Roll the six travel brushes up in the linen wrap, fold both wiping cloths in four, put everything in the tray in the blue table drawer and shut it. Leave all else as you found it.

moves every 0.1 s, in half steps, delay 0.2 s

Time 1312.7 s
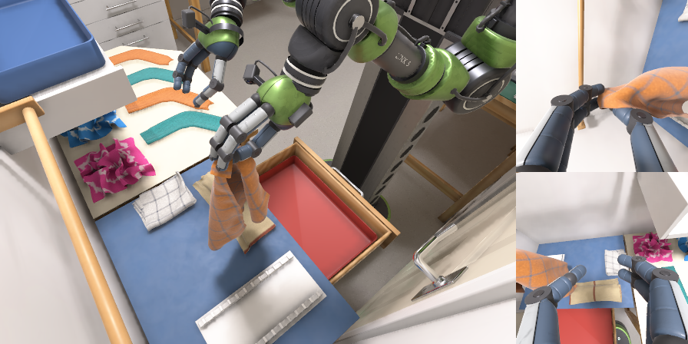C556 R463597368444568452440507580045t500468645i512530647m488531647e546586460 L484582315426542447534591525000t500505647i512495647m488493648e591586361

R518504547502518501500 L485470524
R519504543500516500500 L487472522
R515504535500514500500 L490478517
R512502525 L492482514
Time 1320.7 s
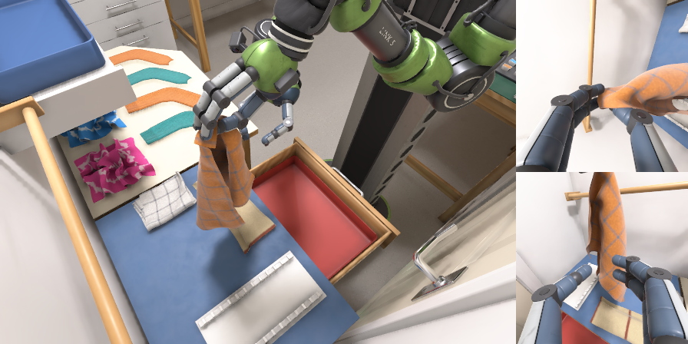C556 R496608346457523413410499544028t500477645i512522647m488522647e553584473 L479574321426542447534591525000t500505647i512495647m488493648e583584361

R513504443493518503500
R510502458494512501500
R506500477497506500500
hold
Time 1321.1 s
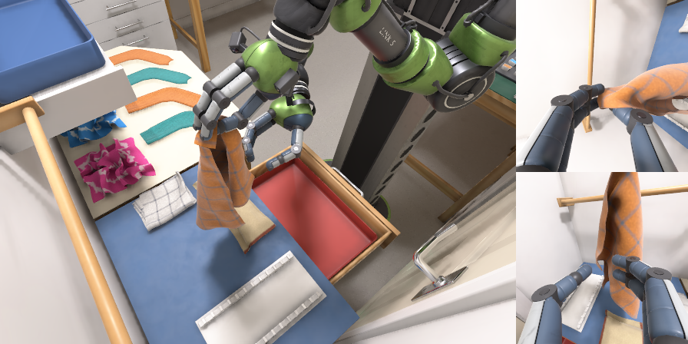C556 R498609333446518418416500555028t500477645i512522647m488522647e546586469 L479574321426542447534591525000t500505647i512495647m488493648e583584361

hold
hold
R501500498
R499502494
R495504489
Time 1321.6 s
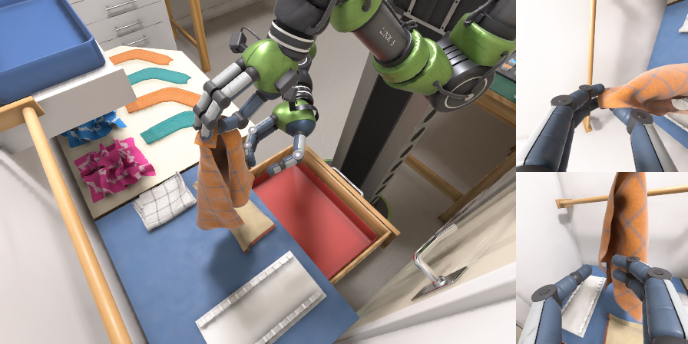C556 R498610331445517419417500556028t500477645i512522647m488522647e545586467 L479574321426542447534591525000t500505647i512495647m488493648e584584361

R492506484
R490506483
R489506480
R489508480
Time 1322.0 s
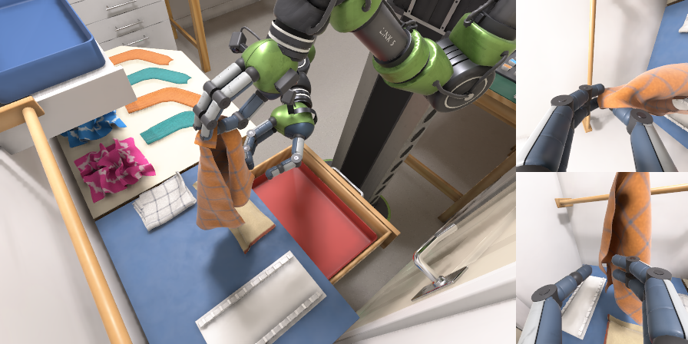C556 R497610329445517418417500556028t500477645i512522647m488522647e544586465 L479574321426542447534591525000t500505647i512495647m488493648e584584361

R488508479
R488508479
R489506480
R488506482
